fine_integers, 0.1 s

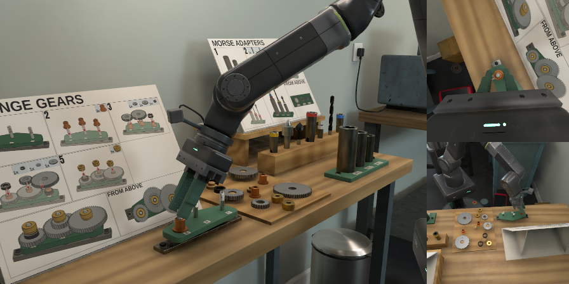R 624 218 65, 36 34 -87, 68 -73 0, 27. Camera 374 917 365, 25 -94 -23, -97 -26 0
62425,21786,6467,-26670,-10528,-7021,2731

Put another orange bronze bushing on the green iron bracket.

62057,20419,9086,-26923,-10089,-7071,3031
